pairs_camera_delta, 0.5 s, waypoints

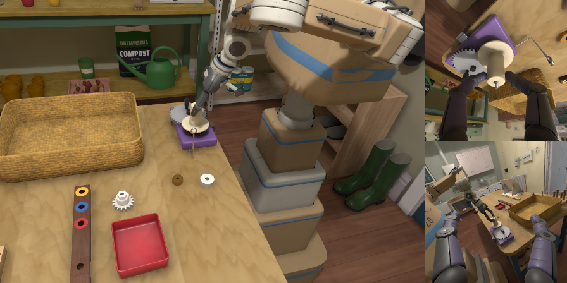R -56 -498 1058, -15 67 -73, -95 9 29, 126, tips 0 -74 146, 0 74 147. L -45 -99 927, -45 62 65, -28 59 -76, 30, tips 0 23 146, 0 -24 147. Base. Camera 637, 8 -77 -63

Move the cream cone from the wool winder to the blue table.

R: position x=+0 y=+0 z=+0 rotation rx=+0.0 ry=+0.0 rz=+0.1 | L: position x=+5 y=-36 z=-30 grip=-17 thumb thumb_x=+0 thumb_y=-14 thumb_z=-5 index index_x=+0 index_y=+20 index_z=-7 | base forward=+0 left=+0 turn_left=+0.0
